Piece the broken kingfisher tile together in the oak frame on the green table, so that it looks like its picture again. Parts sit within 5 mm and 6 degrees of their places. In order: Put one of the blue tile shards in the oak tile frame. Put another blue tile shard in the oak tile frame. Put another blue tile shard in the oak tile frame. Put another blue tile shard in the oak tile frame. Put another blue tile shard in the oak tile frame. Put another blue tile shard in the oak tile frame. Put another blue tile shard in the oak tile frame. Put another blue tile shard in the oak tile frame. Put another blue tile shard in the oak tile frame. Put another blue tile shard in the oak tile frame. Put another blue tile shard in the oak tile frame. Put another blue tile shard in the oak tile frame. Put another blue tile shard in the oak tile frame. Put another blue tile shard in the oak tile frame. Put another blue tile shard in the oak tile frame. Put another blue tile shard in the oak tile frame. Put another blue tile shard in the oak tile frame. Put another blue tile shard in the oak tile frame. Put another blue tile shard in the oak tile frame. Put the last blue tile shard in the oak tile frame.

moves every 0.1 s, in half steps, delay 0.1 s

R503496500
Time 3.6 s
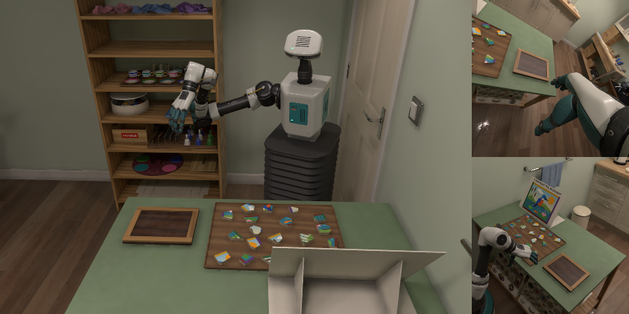C529 R448654598500600500456500410096t515488623i521606624m504606625r487607622l472604602e457670666

Rm500498500
Ri498500500m500481499r500489501l500498501
Ri496500500m500456485r500458494l502476507
Ri495500500m502444462r502436467l506446496
Ri496500500m502457456r503447447l507438468
Rm502480467r502475452l504460454
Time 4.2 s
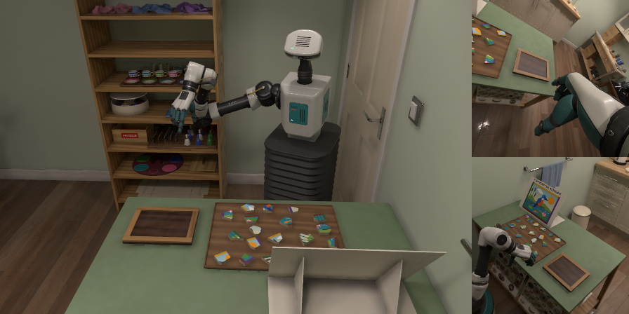C529 R448654598500600500456500410074t515488623i516605624m505549592r489544593l477552599e457670666

Rl502486464
Rm500498493r500500493
Rm500500495r500500498l501500497
R503492500l501500498
R504482502r500500499l501500498e503490503
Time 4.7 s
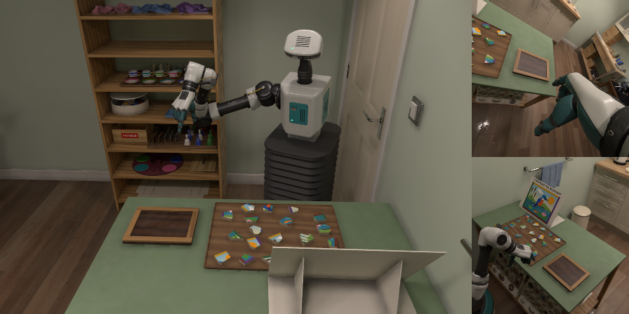C529 R448654598500600500456500410072t515488623i515605624m506543575r490540567l479538563e457670666

R504472502499500501500e504478504
R504460502l500500498e507466507
R504450504499500501500e508458509
R505430509496500501500e505444509
R509414513494500503500l500501499e501436504
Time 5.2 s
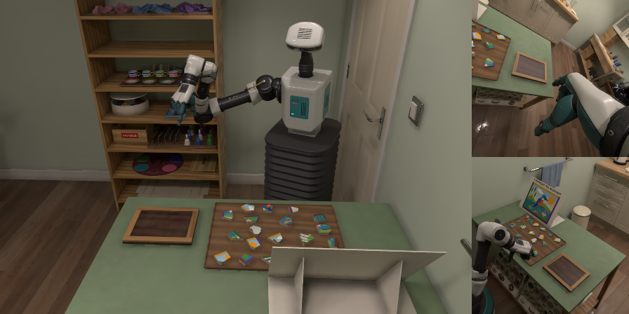C529 R448645599500600499456499410072t515488623i515605624m506544574r490540566l479538561e458665665

R509414513494500503500e501436507
R510416510494500503500e501436510
R508428509e502440514
R508426509497500503500e501440516
R508428509497500503500e501440516
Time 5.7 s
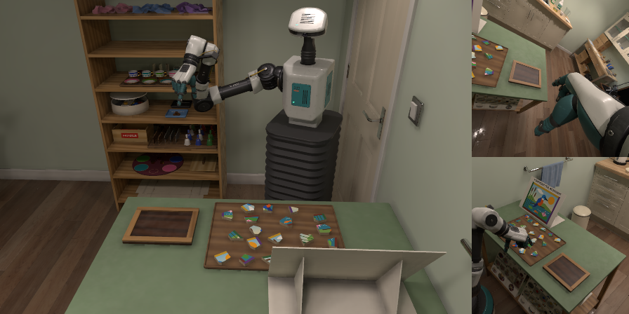C529 R450624602498600494457493410072t515488623i515605624m506544574r490540566l478539560e459647666

R508428509497500503500e501442516
R507432507497500503500e501442516
R507432507e501442516
R508432506499500501500e499442514
R507434504499500501500e499442514
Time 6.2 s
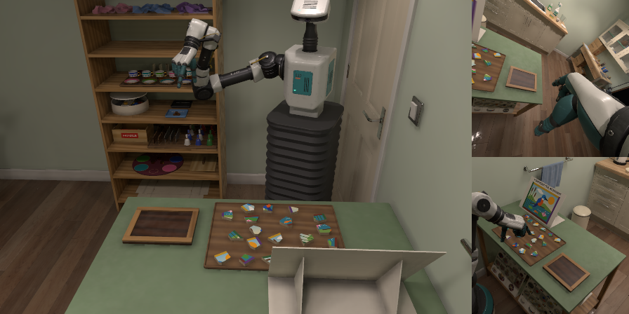C529 R451607604496599491457490410072t515488623i515605624m506544574r490540566l478539560e460632667

R507434504499502501500e499442514
R506436503499502501500e499442514
R506434503499500501500e499442514
R506436503e499444514
R506440503e499444514
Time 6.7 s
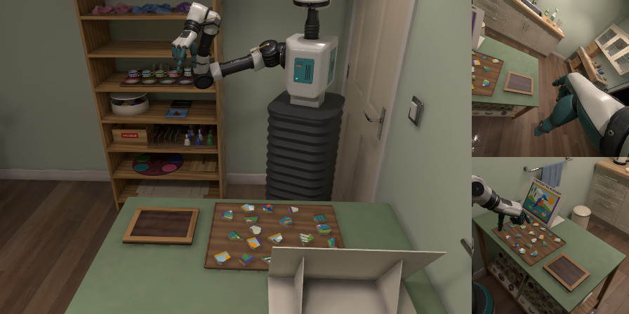C529 R451592605495599488457487411072t515488623i515605624m506544574r490540566l478539560e460619668

R504446502e499448514
R506454500e499452520
R504464499499502501500e498460524
R504476499499500501500e499472523
Re498488515
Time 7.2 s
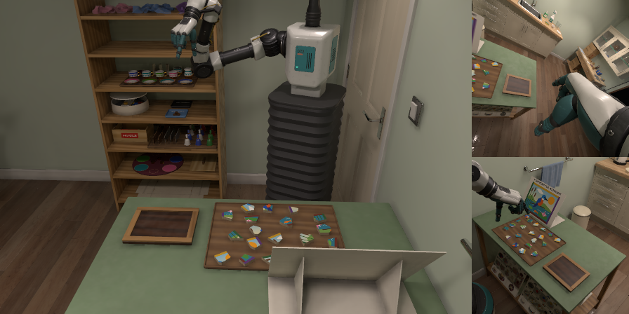C529 R452583606495599488456487411072t515488623i515605624m506544574r490540566l478539560e461609669

hold
hold
hold
hold
R506496497t500501501i500498501
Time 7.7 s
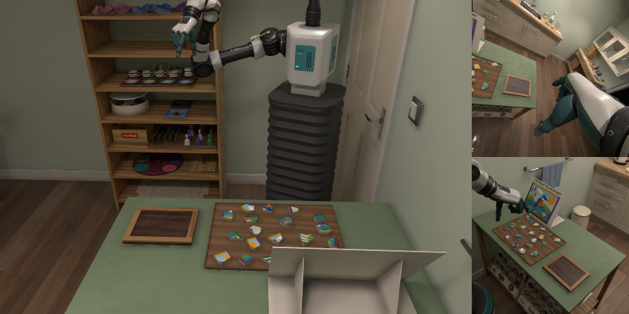C529 R452582606495599488457487411072t515488623i515605624m506544574r490540566l478539560e461608670

R510506493500496500500t500512501i500483501
R519520485500490500500i500484501
R529542476503484500500t500514501i500487500
R537560469503480500500i500490500
R541572465503476500500t500505498i500494500
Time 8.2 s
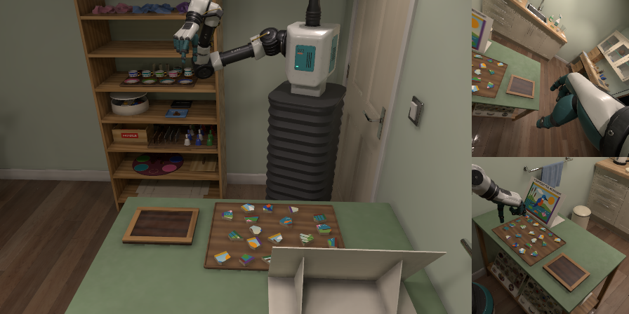C529 R455589603496599489464488408049t515502625i515589625m506544574r490540566l478539560e461611672

R542576463501476499500t500509499i500494500
R542578463501476499500t500508500i500491499r500500499l500500499
R542580463501476499500t500504500i500499500r500501500l501500500
R542582463503476500500t500509500i500492500r500500499l501500499
R542584463503476500500t500501500i500504500r500500501l501500500
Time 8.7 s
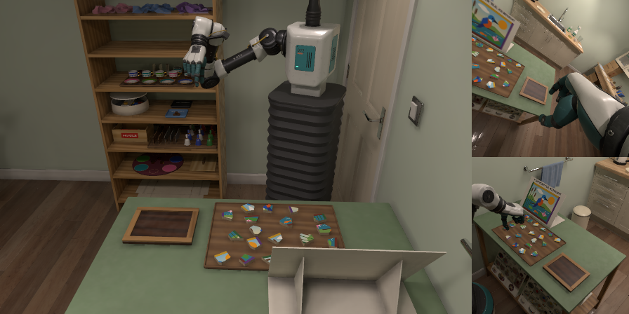C529 R465609594499599490484490402035t515511624i515579625m506544574r490540566l479539560e466623674

R541584465503476500500
R541586465503476500500
R542586466503476500500
R542588466501476501500
R542588466501476501500
